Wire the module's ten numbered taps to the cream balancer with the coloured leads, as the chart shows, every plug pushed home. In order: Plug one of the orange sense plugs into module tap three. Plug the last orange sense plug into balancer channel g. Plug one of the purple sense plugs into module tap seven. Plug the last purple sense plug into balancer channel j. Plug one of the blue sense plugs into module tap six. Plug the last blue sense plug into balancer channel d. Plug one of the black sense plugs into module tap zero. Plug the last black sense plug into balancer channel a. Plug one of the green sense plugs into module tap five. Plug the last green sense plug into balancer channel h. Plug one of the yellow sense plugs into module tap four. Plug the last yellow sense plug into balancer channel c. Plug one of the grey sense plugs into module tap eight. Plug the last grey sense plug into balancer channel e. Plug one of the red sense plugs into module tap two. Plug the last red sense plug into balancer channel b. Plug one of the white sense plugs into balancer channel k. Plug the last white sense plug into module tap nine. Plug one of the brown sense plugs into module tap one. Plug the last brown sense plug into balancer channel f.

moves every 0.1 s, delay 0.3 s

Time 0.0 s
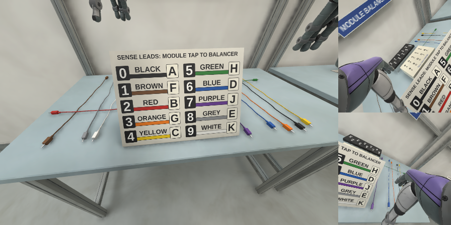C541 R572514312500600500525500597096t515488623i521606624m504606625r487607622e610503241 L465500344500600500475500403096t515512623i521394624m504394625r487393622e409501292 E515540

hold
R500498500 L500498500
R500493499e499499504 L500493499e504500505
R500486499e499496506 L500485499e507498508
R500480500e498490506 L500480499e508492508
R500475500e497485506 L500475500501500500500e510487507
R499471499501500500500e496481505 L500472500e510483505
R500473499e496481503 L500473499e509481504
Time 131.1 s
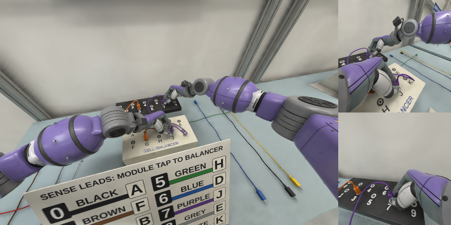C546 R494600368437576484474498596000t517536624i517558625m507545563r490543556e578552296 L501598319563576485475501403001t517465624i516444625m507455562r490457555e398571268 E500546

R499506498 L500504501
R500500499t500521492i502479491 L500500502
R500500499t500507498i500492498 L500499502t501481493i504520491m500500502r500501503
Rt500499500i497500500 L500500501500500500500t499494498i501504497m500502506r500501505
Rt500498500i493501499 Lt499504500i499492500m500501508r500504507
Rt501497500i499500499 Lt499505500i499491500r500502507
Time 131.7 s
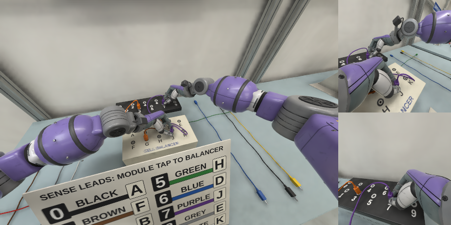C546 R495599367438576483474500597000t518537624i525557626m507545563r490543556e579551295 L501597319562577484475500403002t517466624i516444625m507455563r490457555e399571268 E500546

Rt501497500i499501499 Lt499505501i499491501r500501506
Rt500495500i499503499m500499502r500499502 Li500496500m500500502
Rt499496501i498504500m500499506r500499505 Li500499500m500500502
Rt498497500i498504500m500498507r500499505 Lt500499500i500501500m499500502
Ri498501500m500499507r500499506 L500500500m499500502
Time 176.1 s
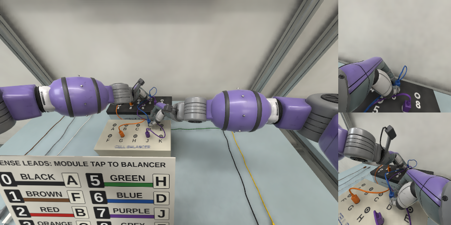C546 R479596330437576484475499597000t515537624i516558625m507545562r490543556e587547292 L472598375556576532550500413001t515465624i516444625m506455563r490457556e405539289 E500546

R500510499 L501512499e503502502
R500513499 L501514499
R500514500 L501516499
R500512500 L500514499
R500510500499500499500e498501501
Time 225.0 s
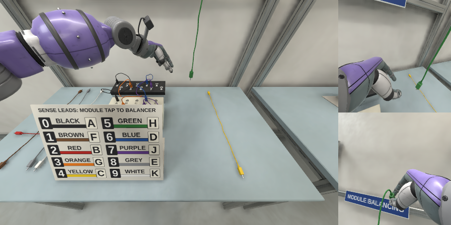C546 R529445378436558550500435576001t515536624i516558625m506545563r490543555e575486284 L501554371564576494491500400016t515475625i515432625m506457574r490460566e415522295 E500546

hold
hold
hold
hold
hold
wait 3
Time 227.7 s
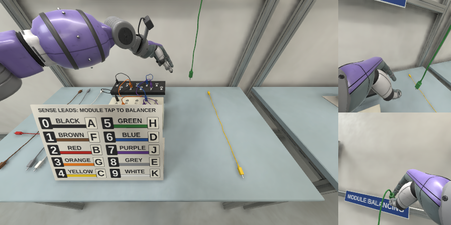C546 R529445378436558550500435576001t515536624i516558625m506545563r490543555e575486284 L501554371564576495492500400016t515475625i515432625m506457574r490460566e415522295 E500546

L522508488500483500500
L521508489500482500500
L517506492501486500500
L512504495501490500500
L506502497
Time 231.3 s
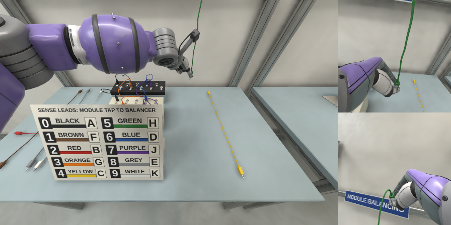C546 R529445378436558550500435576001t515536624i516558625m506545563r490543555e575486284 L521560368561577518527501404000t514463624i516440625m507456569r490460561e432518301 E500546

hold
Li502513495m500500497
L499500500m500500497r500499499
R506503499498501500500 L493499500500499500500
R514508496496501501500 L484497501
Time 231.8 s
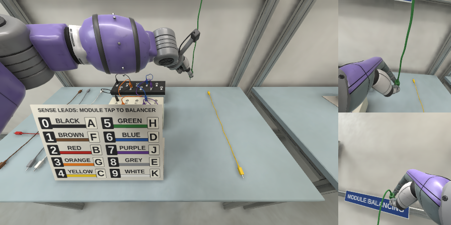C546 R529445378436558550500435576001t515536624i516558625m506545563r490543555e575486284 L522560368561577518527501404000t515463624i516440625m507456566r490459557e432518301 E500546

R528514492492503502500 L471494502500499500500
R539521489489504502500 L460492503500498500500e469495488
R545524487487504501500 L453490504e465495485
R545525487487504501500e526506485 L452490503500498500500e466495483
R542529489486505502500 L454488503e468495482
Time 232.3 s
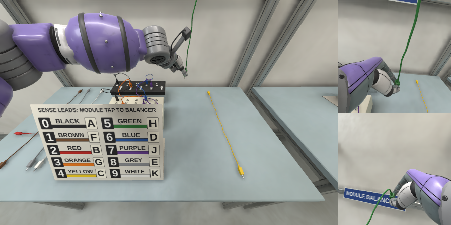C546 R537450376436561547504442581001t515536624i516558625m506545563r490543555e580487283 L513558368561577519529501404000t515463624i516440625m507456563r490458556e427518299 E500546

R536534490486505502500 L460482500499499500500e474492483
R528542493486504501500 L470475498499499500500e479491484
R522548495485504501500 L477471496e485487486
R518549495485505502500 L480465496500499500500
R517553496485505502500 L480467495
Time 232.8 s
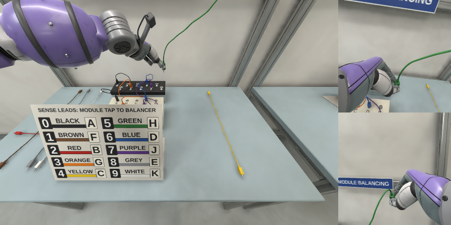C546 R557465370438569537513462592001t515536624i516558625m506545563r490543555e594491275 L490551369561577521532500405000t515463624i516440625m507456563r490458556e410514291 E500546

R516550496486505502500 L480466495500499500500
R516551496486505501500 L480466495
R508549497487505501500 L484474493
R498546497490504501500 L489483489500502500500
R480540498494504501500 L497499484500505500500
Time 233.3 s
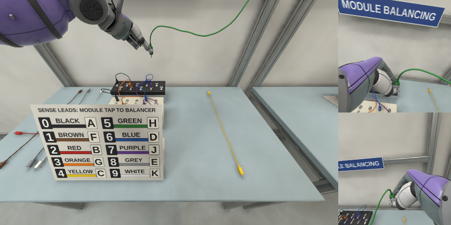C546 R567494367438575522523490597001t515536624i516558625m506545563r490543555e606503271 L478532367561577522533500406000t515463624i516440625m507456563r490458556e402508282 E500546

R466535499498504500500e504506498 L503512480500507500500e489505491
R457533499499504500500e500502501 L507520477500509500500e489507492
R456531499500503500500e497501505 L508521477500509500500e489509492
R457532499500503500500 L508522477499509500500e489511493
R457533500500504500500 L509521478499509500500e490509494
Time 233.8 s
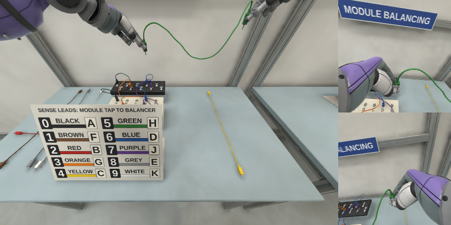C546 R556516366439577520531500595001t515536624i516558625m506545563r490543555e609508269 L478533358562577516525501403000t515463624i516440625m507456563r490458556e396509277 E500546

R455534500500504500500 L508522477499509500500
R456532499500503500500 L508520477500509500500
R464526499500503501500 L506516481500507499500
R474519499t503513495 L506512487500505499500
R487510500 L503506493500503500500
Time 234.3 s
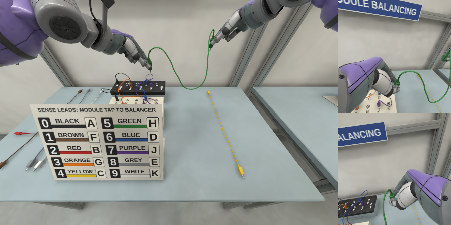C546 R534532365441577524536500593001t515536624i516558625m506545563r490543555e604508276 L482543345564577506509500400000t515463624i516440625m507456563r490458556e392514274 E500546

R496504500 L502503497t503487495i502512496m500499499r500499499
hold
hold
hold
hold
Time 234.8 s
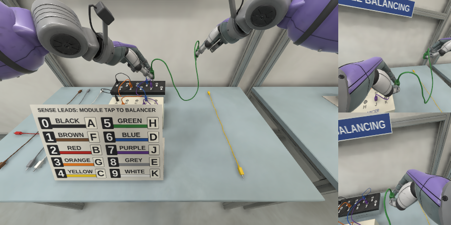C546 R527537365440576525538500592001t515536624i516559625m506545563r490543555e602509279 L483547342564577503504501400000t515463624i516440625m507455563r490457556e391516273 E500546

hold
hold
hold
hold
hold
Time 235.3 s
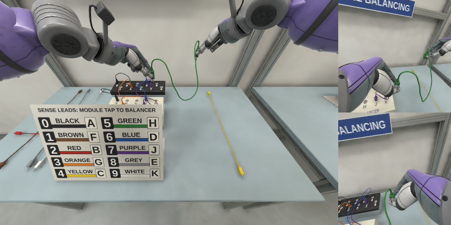C546 R527537365440576525538500592001t515536624i516559625m506545563r490543555e602509279 L483547342564577503504500400000t516463624i516440625m507455562r490457555e391516273 E500546

B501501499
B502504498
B504509496
B507514493
B509518491
B511521489
B513525487
B515529484
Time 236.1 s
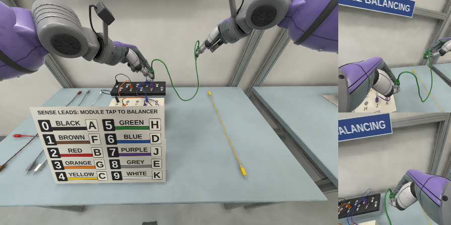C546 R527537365440576525538500593001t515536624i516559625m506545563r490543555e602509279 L483547342564577503504501400000t516463624i516440625m507455562r490457555e391516273 E500546

B516532483
B518534482
B519537481
B520539479
B520539479
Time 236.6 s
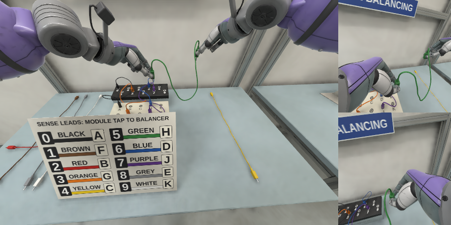C546 R527537365440576525538500593001t515536624i516559625m506545563r490543555e602509279 L483547342564577503504500400000t516463624i516440625m507455562r490457555e391516273 E500546

B520539479
B520539479
B520539479
B519537480
B519536481
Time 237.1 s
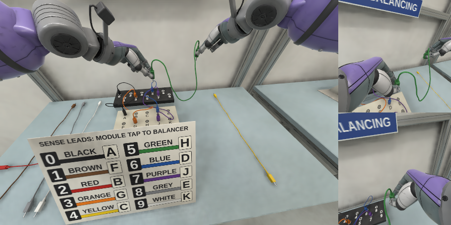C546 R527537365440576525538500592001t515536624i516559625m506545563r490543555e602509279 L483547342564577503504500400000t516463624i516440625m507455562r490457555e391516273 E500546

Lt501488496i502513495 B518534482
B516531484
Rt501512496 B514528485
B512523488
B510520490
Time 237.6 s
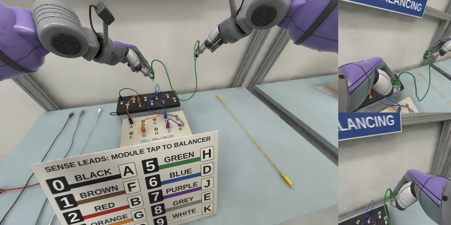C546 R527537365440576525538500592001t515536624i516559625m506545563r490543555e603509279 L483547342564577503504500400000t515463624i516440625m507455562r490457555e392516272 E500546

R501500500500501500500 B508516492
B505511494
B503507496
hold
hold
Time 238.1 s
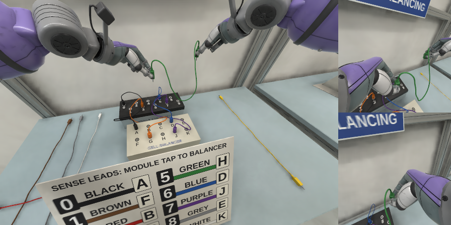C546 R527537365440576525539500592001t515536624i516559625m506545563r490543555e602509279 L483547342564577503504500400000t515463624i516441625m507455562r490457555e391516273 E500546

hold
hold
hold
hold
R492506500500501500500 L501503496500502500500
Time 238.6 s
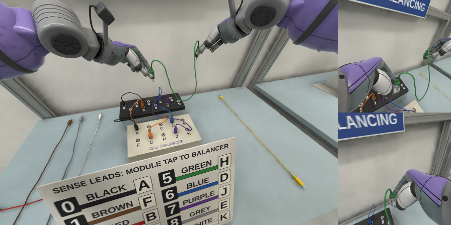C546 R527537365440576525539500592001t515536624i516559625m506545563r490543555e601509279 L483547342564577503504500400000t515463624i516441625m507455562r490457555e391516273 E500546

R483513499 L503508491500503500500
R470522499500502500500 L505515484500505500500
R461529499500503500500 L507519479500508500500
R455534499500504500500 L508521477500509500500
R453534499500504500500 L508522476499509500500
R455533499500504500500e463508525 L509522476499509500500
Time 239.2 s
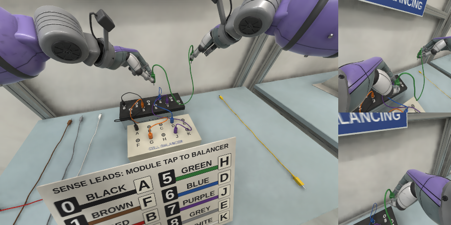C546 R518544365441576526541500591001t515536624i516559625m506545563r490543555e595511285 L485551337564577500499501400000t515463624i516441625m507455562r490457555e389518272 E500546

R455534499500504500500 L509522476500509500500
R455534499500504500500 L509522476500509500500
R457535499500504500500 L508523477500509500500e497508498
R468535499 L506527483500507500500e499509500
R479538499500502500500 L504533489499504500500e500514502
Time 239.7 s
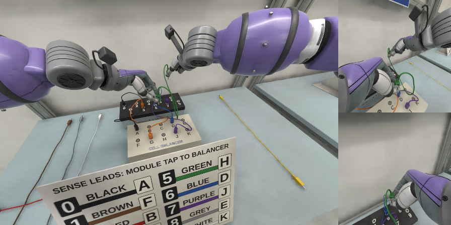C546 R497559365443576530546500589001t515536624i516559625m506545563r490543555e580515296 L489561326563577490484500401000t515463624i516441625m507455562r490457555e388522271 E500546

R491541499 L502538495499502500500e501519503
R498540500 L501539499e501521503
R500533500 L500533500e503518503
R500522500 L500522500e501512501
R500511499 L500511500e500506500
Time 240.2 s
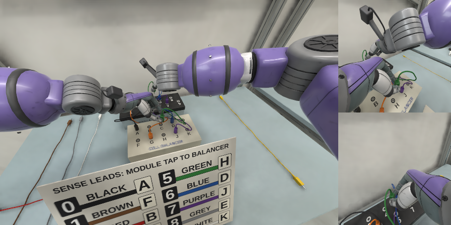C546 R482579364444577532550500586001t515536624i516559625m506545563r490543555e565526303 L492576317562577483474500403000t515463624i516441625m507455562r490457555e387529271 E500546

Le501502501
hold
hold
hold
hold
